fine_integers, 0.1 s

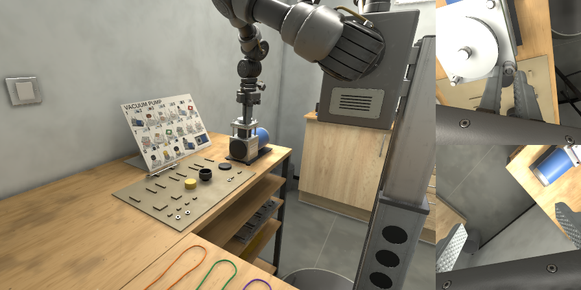R 338 -303 532, 0 1 -100, 53 85 1, 110. L 443 -4 199, 0 0 -100, -87 49 0, 15. Base. Camera -9 886 444, 53 -78 -34, -83 -56 0
33796,-30284,53171,8636,30177,97,11000,44318,-426,19883,-15822,27085,5,1521,0,0,0

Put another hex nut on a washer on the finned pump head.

33769,-30203,53197,8636,30175,84,11000,43947,-225,20169,-22865,21478,30,1520,7,0,0
